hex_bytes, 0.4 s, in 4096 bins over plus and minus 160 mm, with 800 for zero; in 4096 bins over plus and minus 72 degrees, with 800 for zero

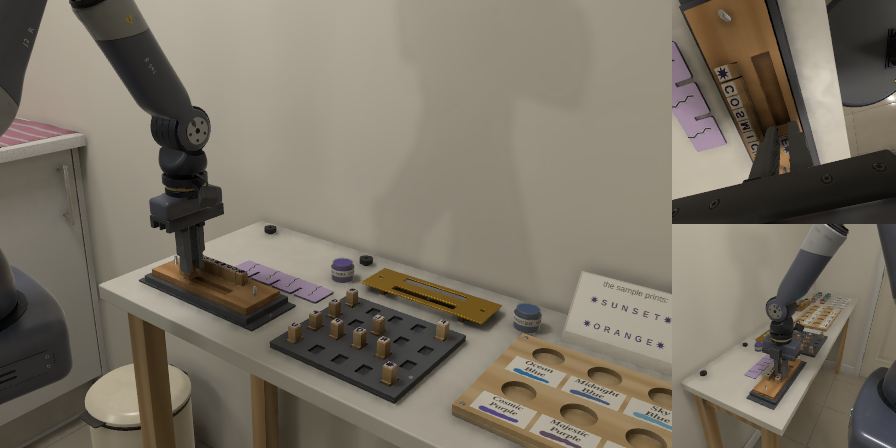R -230 438 965, 1 100 0, -61 0 -79, 13. Camera 493, 0 36 93, 100 -1 0

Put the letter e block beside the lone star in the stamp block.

7E17F986F800800800F0C
